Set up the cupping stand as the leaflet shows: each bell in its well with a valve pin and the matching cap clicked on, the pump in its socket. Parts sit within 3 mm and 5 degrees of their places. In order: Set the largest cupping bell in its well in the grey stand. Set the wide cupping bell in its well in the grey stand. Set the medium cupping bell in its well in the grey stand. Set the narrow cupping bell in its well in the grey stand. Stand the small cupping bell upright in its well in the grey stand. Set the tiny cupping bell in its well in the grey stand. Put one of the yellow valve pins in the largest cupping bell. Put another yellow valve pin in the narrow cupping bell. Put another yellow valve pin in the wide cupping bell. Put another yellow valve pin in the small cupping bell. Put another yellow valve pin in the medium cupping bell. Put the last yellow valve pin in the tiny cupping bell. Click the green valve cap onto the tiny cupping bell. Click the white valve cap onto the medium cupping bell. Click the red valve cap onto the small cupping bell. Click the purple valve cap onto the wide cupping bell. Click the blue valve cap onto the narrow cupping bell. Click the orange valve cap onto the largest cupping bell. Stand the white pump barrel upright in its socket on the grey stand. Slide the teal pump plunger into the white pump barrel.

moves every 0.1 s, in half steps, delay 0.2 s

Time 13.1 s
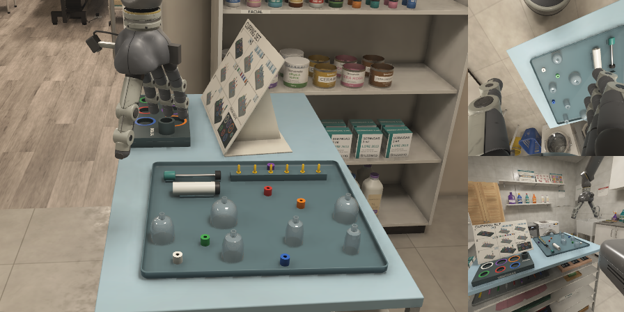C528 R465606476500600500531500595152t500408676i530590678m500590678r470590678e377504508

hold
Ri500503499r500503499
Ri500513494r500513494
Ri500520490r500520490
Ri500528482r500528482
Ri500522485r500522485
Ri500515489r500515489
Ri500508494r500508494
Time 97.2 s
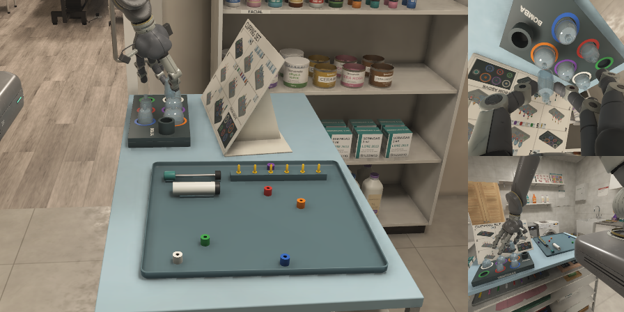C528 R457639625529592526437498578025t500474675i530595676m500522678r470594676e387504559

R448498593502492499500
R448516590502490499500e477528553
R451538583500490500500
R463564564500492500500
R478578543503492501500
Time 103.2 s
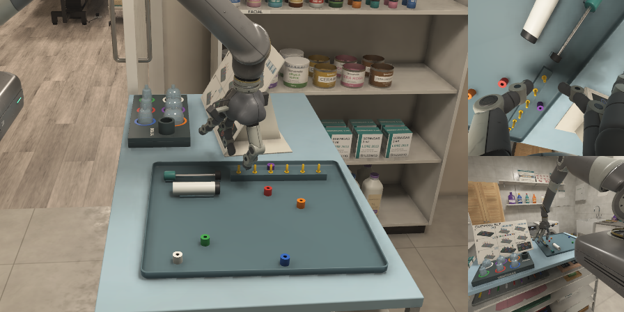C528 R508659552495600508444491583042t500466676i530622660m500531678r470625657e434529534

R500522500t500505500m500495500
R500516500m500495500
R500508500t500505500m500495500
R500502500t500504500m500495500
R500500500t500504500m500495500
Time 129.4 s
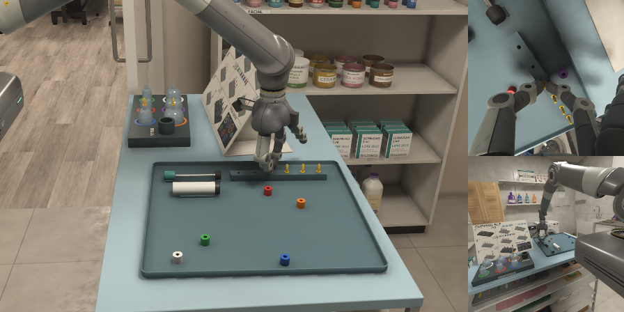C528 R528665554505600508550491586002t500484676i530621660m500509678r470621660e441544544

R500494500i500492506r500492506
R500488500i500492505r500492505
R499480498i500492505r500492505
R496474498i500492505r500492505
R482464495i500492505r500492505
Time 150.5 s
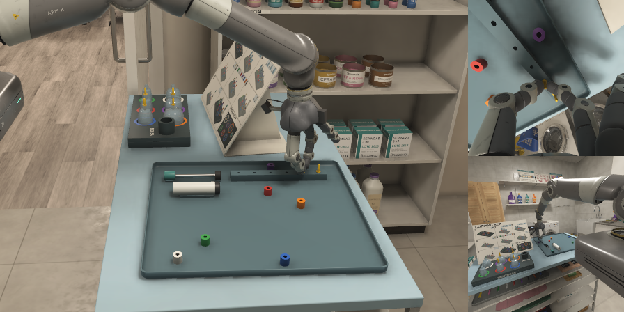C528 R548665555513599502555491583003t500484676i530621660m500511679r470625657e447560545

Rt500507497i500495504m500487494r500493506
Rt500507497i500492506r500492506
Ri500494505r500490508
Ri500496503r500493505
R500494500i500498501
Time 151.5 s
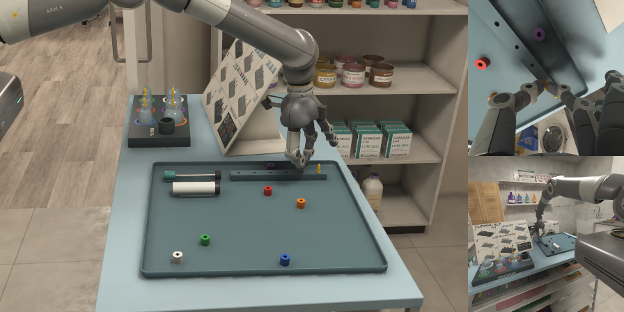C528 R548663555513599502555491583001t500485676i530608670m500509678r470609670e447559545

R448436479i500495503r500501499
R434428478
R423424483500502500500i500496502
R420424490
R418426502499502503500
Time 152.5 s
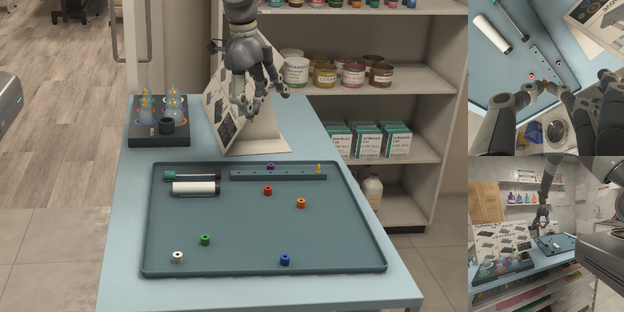C528 R514628553515599503556489582001t500485675i530598675m500509678r470603674e417515544

R446468589
R452476595
R456488597498502501500
R458496601500502500500
R456508602
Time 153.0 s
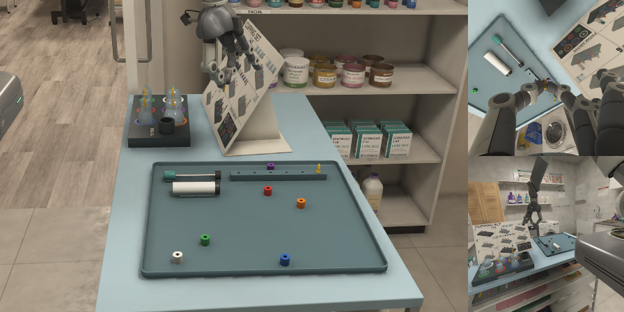C528 R496617577514599502557491582001t500485675i530596676m500509678r470603674e402507550

R457516599
R458522598501500502500
R458528598501502502500e486522549
R459532595
R458534594
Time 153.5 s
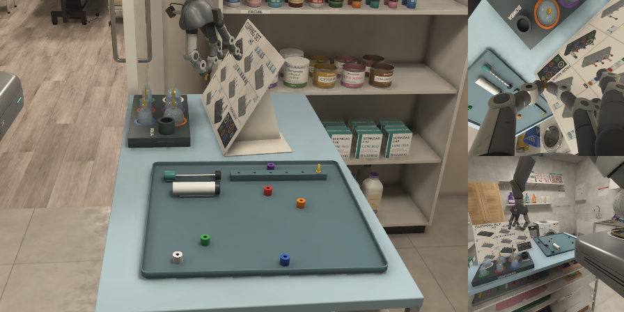C528 R484621605513599501558491581001t500485675i530596676m500509678r470603674e397509560

R460536592
R460538592
R459538595502502499500
R458538594
R457538592
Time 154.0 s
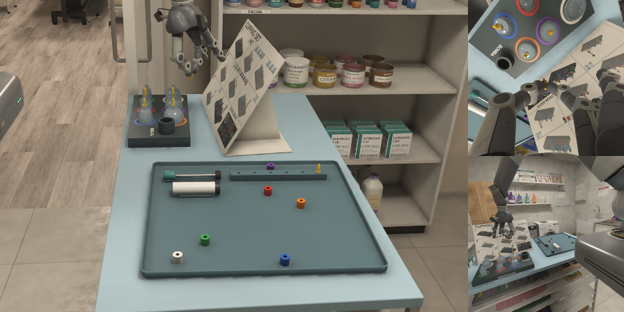C528 R473631631513599501559491580001t500485675i530596676m500509678r470603674e394517574

R458538591
R460538590
R461536584500502500500e484552549
R467530564
R479522542502500499500
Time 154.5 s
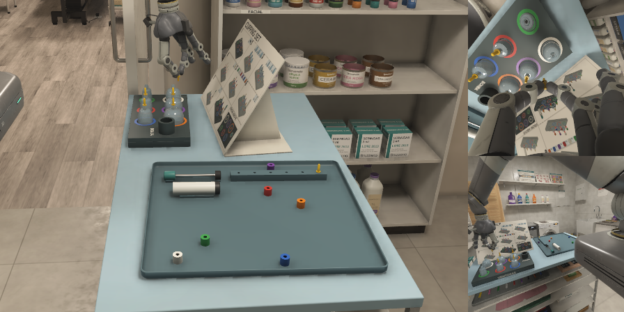C528 R461642656513599501560492580001t500485675i530596676m500509678r470603674e392530588

R491512520
hold
hold
hold
hold
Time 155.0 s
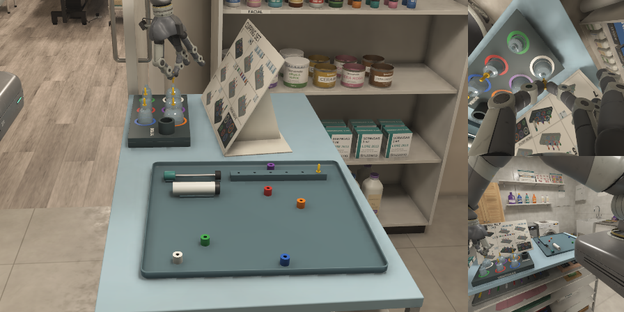C528 R457646664514599501560491580001t500485675i530596676m500509678r470603674e390538595

hold
R501498497
hold
hold
hold
R500504500
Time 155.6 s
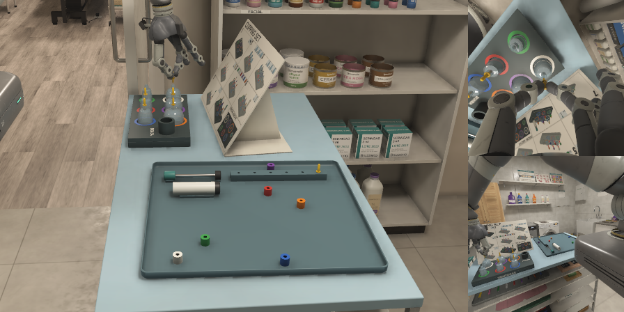C528 R457646664514599501560491580001t500485675i530596676m500509678r470603674e390537594

R500508500
R500512500
R500512500
hold
hold
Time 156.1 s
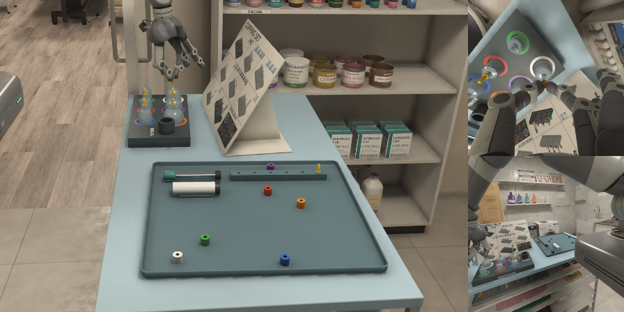C528 R457648664513599501560491580001t500485675i530596676m500509678r470603674e390538595

hold
R500506500
R500514500
R502514499
R502508499
hold
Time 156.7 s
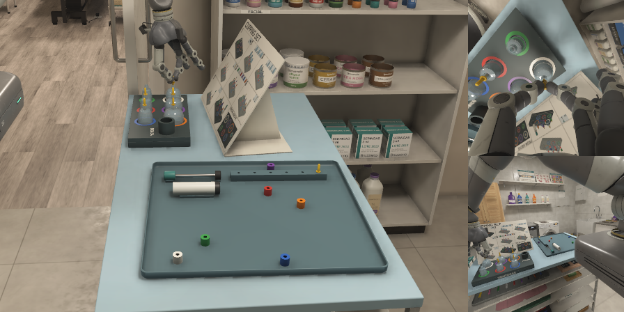C528 R457650664514599501560491580001t500485675i530596676m500509678r470603674e390539595

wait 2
Rt500504499m500494498r500503498
R499498498t500499500m500499500r500501500
R500496500t500498500m500501500
R502494499t500497500m500503500
R508482490t500497500m500504500
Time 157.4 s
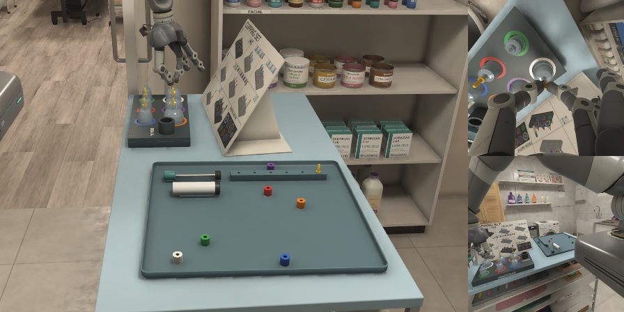C528 R457651664513599501560491579002t500484676i530596676m500510678r470602674e391539596

R516468478t500492500i500508496m500510500r500506496
R534454457t500492500i500516491m500511500r500514491
R549448440499502498500t500494500i500521487
R557444430498502497500i500518487r500512491
R557446426496502498500i500513490r500510491
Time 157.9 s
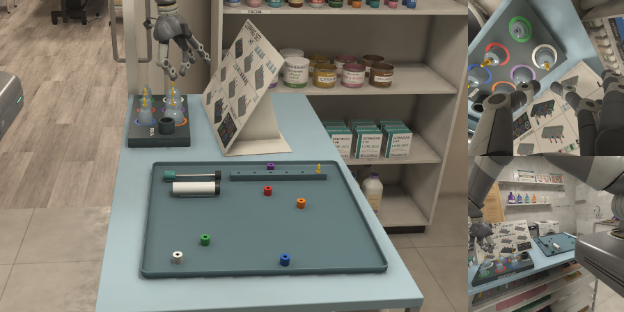C528 R463643657514599501560491579020t500477676i530607671m500520678r470611668e392534592

R556446424496502498500i500505496r500508493
R557446423496502498500i500505496r500506495
R555448419496502498500i500504496e509472466
R552448419e507474467
R551450420496502498500i500504497e509474466
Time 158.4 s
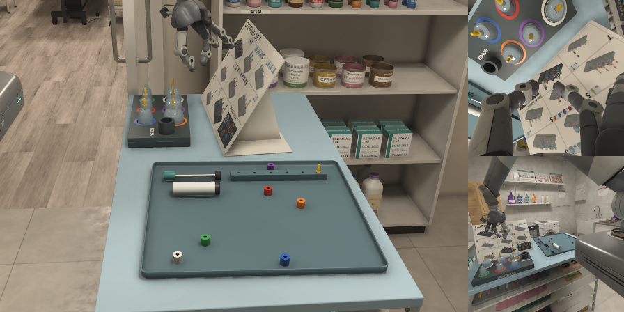C528 R479628636517599499561491579025t500475676i530621660m500523678r470624657e396524581

R553452416e512476464
R553456416496502498500
R555458415496502498500i500502498
R558462416496502498500
R562464415498502497500
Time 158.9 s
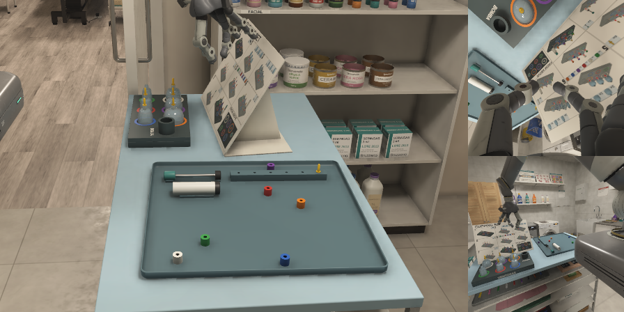C528 R494615613519598496562491578025t500475676i530625657m500523678r470624657e399517571

R563470417498502497500
R566474417496502498500
R569480418495500496500
R571488419497500495500
R572498420498502497500
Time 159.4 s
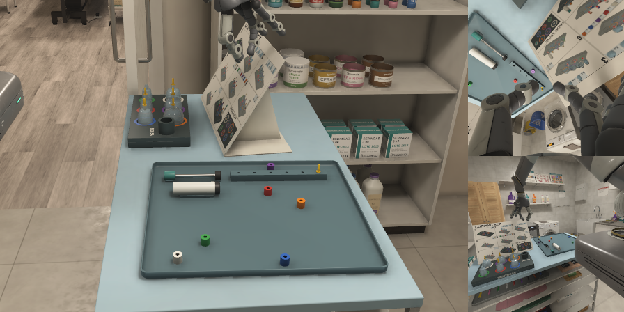C528 R512606590521597493563492577025t500475676i530625656m500523678r470624657e406515562

R574508422498502497500
R574524426498502497500
R572538430498502497500
R567558441497502495500
R562576456e548556498
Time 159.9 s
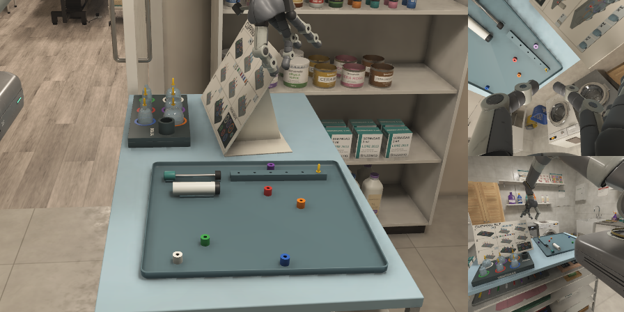C528 R532608569523597491564492577025t500475676i530625656m500523678r470624657e419522556

R554590470498500494500
R548596479498502494500
R541598483497502495500
R538600490
R536600493500500496500
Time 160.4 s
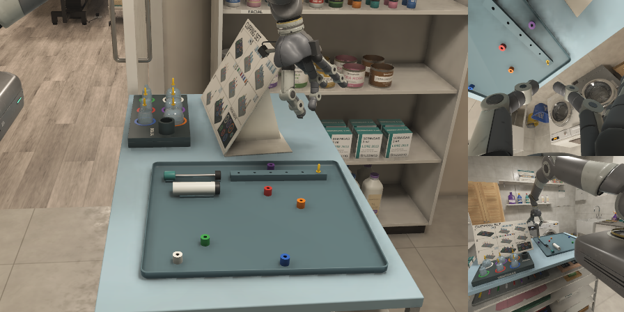C528 R548631558526596488565492576025t500475676i530625656m500523678r470624657e434538554

R533596496
R526578495
R518554498
R510526501
hold
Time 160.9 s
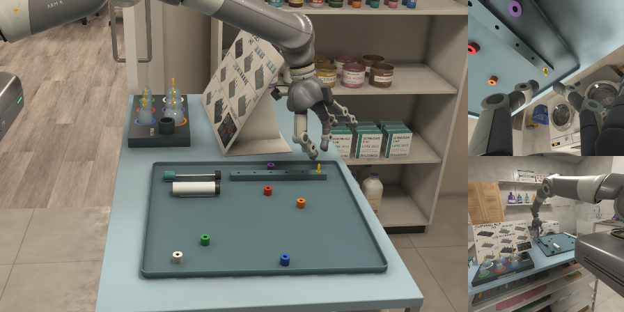C528 R556654556527595487565492576025t500475676i530625656m500523678r470624657e444558553

hold
hold
hold
R500500500
R500508500t500505500m500494500
R500520500
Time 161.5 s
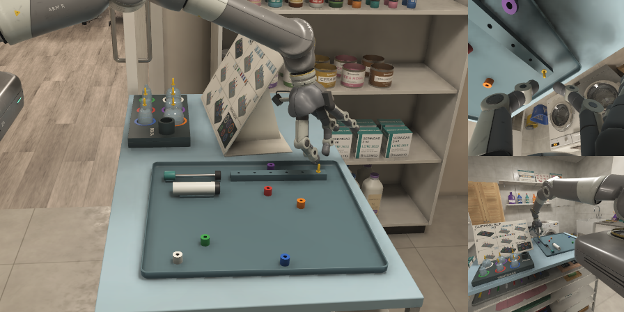C528 R557658556528595487565491576025t500475676i530625656m500523678r470624657e445561552

R500528500t500505500
R500528500t500505500m500494500
R500522500t500505500m500494500
R500514500t500505500m500494500
R500510500t500505500m500494500
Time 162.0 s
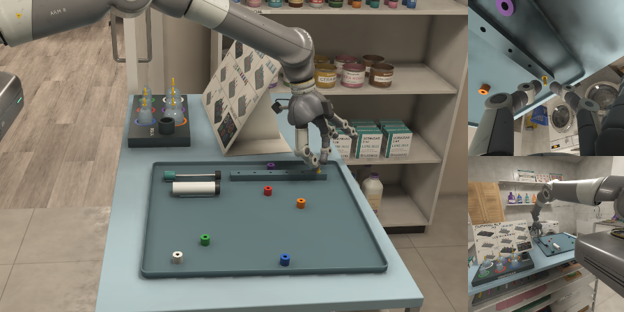C528 R557664556528595487565491576012t500481676i530625656m500516678r470624657e446564552

Rt500505500m500494500
Rt500501500m500498499
Rt500503499i500498502m500494497r500499501
Rt500505497i500493506m500490495r500495504
Rt500507496m500487494r500493506
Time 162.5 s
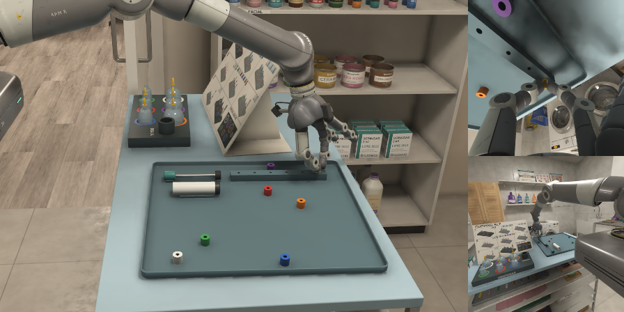C528 R557665556528595487565491576003t500485676i530625656m500511679r470624657e446565552

Ri500492506m500488495r500493506
Rt500507497i500492506m500488495r500492506
Ri500492506r500492506
R500496500i500492505r500492506
R500490500i500492505r500492505
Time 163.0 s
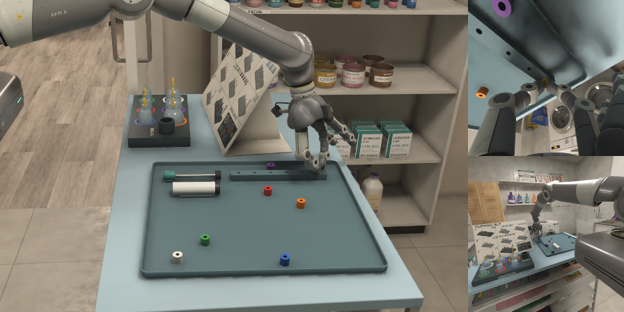C528 R557665556528595487565491576001t500486675i530615665m500510678r470615665e446565552

R500484500i500492505r500493505
R500478500i500492505r500496502
R488474496i500492505r500496502
R465470489i500493504r500501499
R441466483
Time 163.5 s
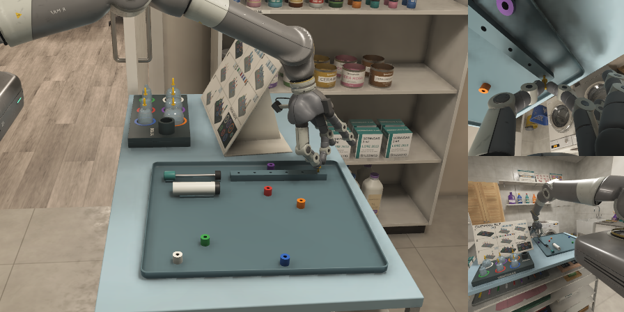C528 R557662556528595487565491576001t500486675i530603672m500510678r470606672e446564552

R422462479e449402516
R410458482
R405452485
R405446489
R407444496
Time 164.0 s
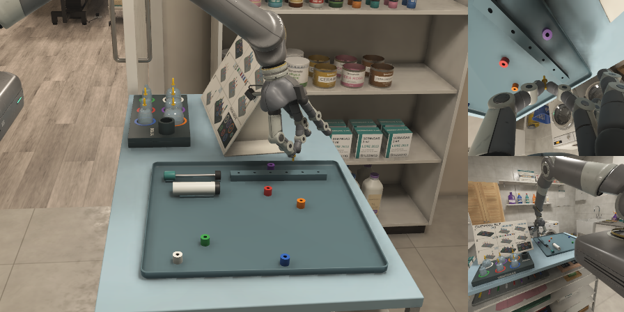C528 R538651552529595488564490576001t500486675i530598676m500510678r470603673e434540555

R408444504
R409444511
R410446519
R412452533
R413462549
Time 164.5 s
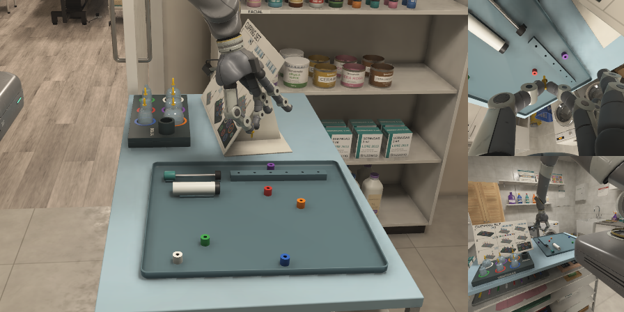C528 R514637552529595488564490576001t500486675i530597676m500510678r470603673e413516554

R417474563
R427486575
R435496584e452496533
R440504591
R441508593
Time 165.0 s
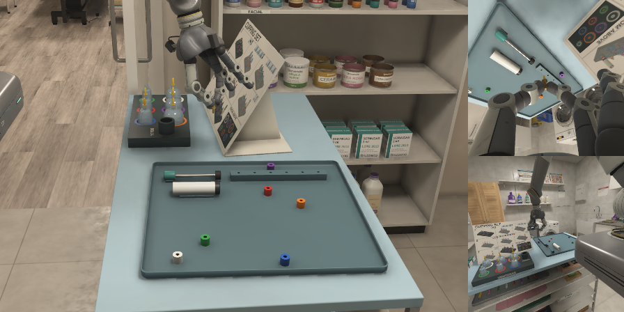C528 R491628566529595488564490576001t500486675i530597676m500510678r470603673e393505556

R445510592
R445510592
R446512594
R449512595
R449514595e471522544
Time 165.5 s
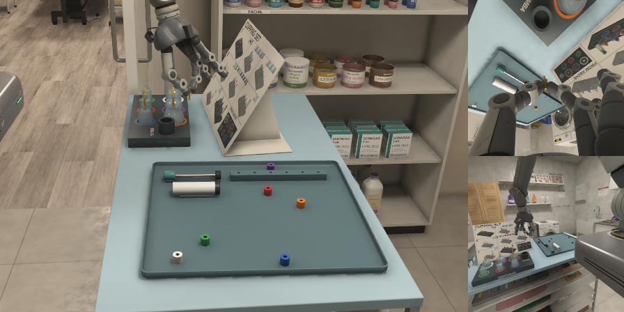C528 R473631594528595487565491576001t500486675i530597676m500510678r470603673e383507566

R449514595
R449514595
R452514595500498500500
R452516595
R451516593
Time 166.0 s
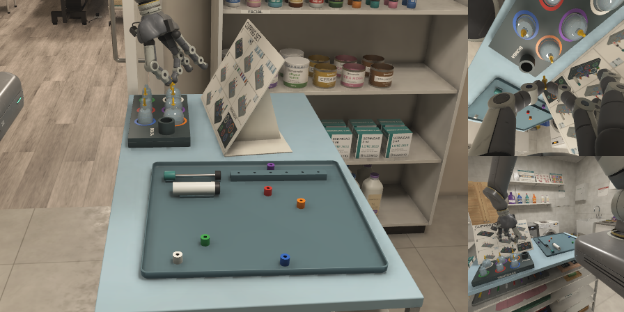C528 R459634621528595487565492576001t500486675i530597676m500510678r470603673e376513577

R451518593
R451522593
R451524591
R452526588e479550545
R458526575
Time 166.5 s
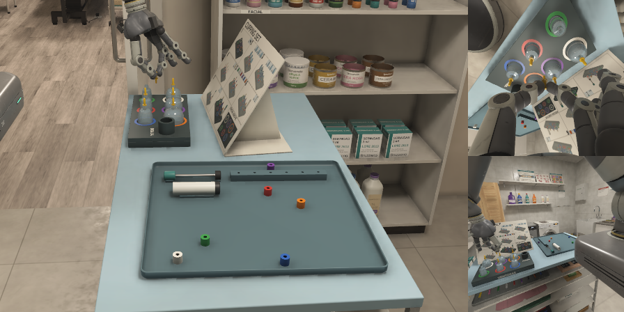C528 R445640647528595486565492576001t500486675i530597676m500510678r470603673e371524590

R468524554
R483518532
hold
R500502500
hold
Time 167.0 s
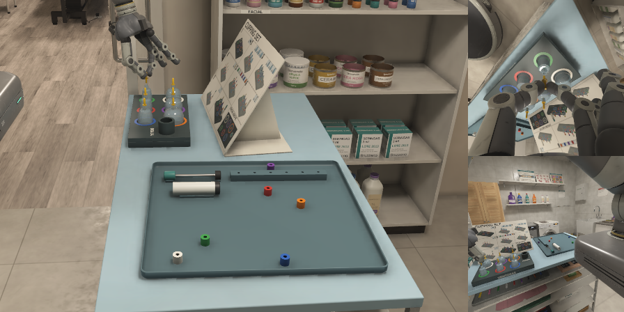C528 R436646662528595486564492576001t500486675i530597676m500510678r470603673e367535599

hold
R500502500
R500506500503500501500
R502512499
R502512499
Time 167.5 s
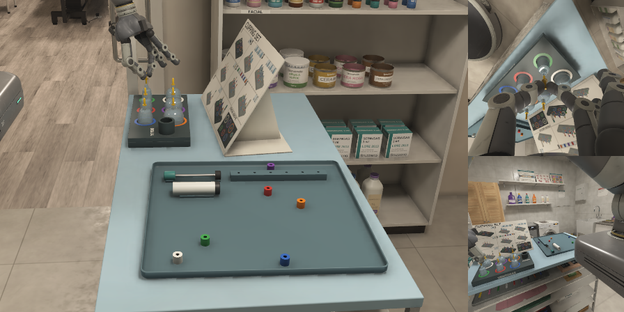C528 R436647662528595487564491576001t500486675i530597676m500510678r470603673e367535599

R500508500
hold
R499500498
hold
hold
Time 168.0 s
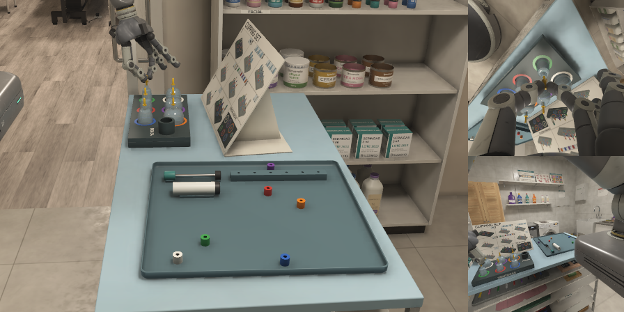C528 R437649662528595488564491576001t500486675i530597676m500510678r470603673e368536599

R500506500
R500512500
R500512500
R499508498
R499504498
hold
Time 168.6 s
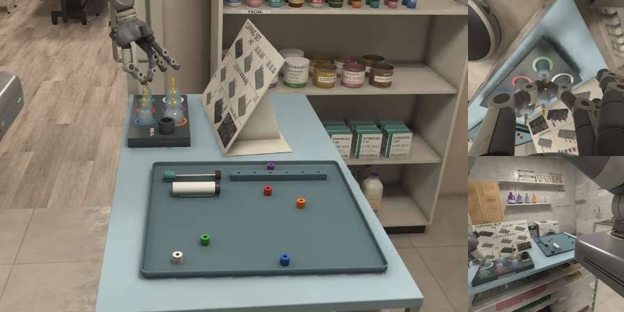C528 R437651662528595488564491576001t500486675i530597676m500510678r470603673e368537600

hold
hold
Rt500505498i500499500m500491496r500504498
R500498500t500502500m500497499r500501499
Rt500499500i500501500m500501500r500500499
R502494499t500498500i500501500m500502500r500499501
